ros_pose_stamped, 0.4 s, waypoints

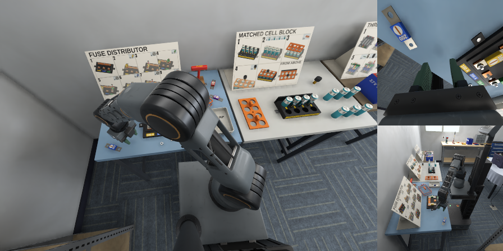R 304 412 64, 0 -1 -100, 86 -51 0, 41. Base. Head -4 60. Camera 7 162 649, 50 -3 -87, -7 -100 0
pose: {position: {x: 0.3039, y: 0.4117, z: 0.0640}, orientation: {x: 0.870, y: 0.493, z: -0.004, w: 0.004}}
gripper: {position: 0.0409}
base: {forward: 0.0000, left: 0.0000, turn_left: 0.000}
head: {pan: -0.068, tilt: 1.048}

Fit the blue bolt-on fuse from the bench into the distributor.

pose: {position: {x: 0.2867, y: 0.5063, z: 0.0537}, orientation: {x: 0.825, y: 0.565, z: -0.002, w: 0.003}}
base: {forward: 0.0001, left: 0.0000, turn_left: 0.000}
head: {pan: -0.066, tilt: 1.047}
